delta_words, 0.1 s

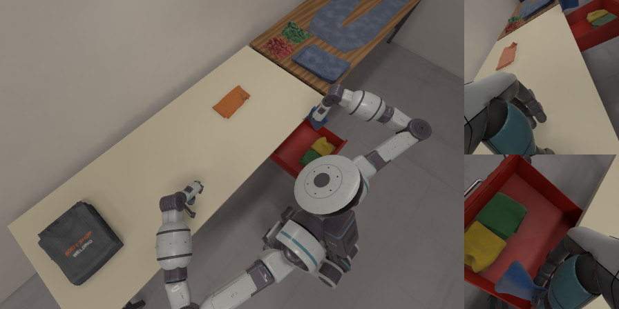R 591 1247 875, 31 80 51, -61 58 -54, 7, tips 22 43 153, 30 70 154, 6 70 154. L -167 1243 337, 0 100 -1, -43 0 -90, 44, tips 21 -26 153, 30 -90 154, 6 -90 154. Base. Camera 2178, 2 90 43, 100 -2 0

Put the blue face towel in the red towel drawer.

R right 1 down 13 away 1 tipaway 1 close 7t501513496i500494498m500497499 L right 0 open 1t500500500i500500500m500500500 B500500500
